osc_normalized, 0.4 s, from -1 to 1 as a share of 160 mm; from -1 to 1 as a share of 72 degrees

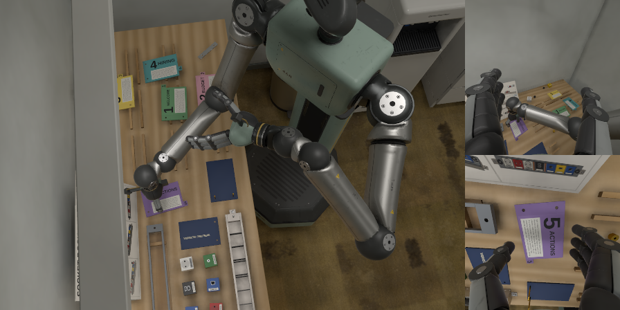R 610 -224 70, 1 0 -100, -52 -85 0, 95, tips 0 -57 145, 23 56 147, 0 56 147, -23 55 147. L 420 -107 623, 31 -92 -24, -94 -33 4, 126, tips 0 76 145, 23 -74 147, 0 -74 147, -23 -74 147. Base. Camera 744 288 1758, -24 -23 -94, -67 74 -1

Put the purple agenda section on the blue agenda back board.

[0.018, -0.006, -0.011, 0.000, 0.000, 0.000, -0.51, 0.000, 0.000, 0.000, 0.000, 0.000, 0.000, 0.000, 0.000, 0.000, 0.000, 0.000, 0.000, 0.011, -0.001, -0.003, 0.000, 0.000, 0.000, -1.00, 0.000, 0.000, 0.000, 0.000, 0.000, 0.000, 0.000, 0.000, 0.000, 0.000, 0.000, 0.000, 0.000, 0.000, 0.000]
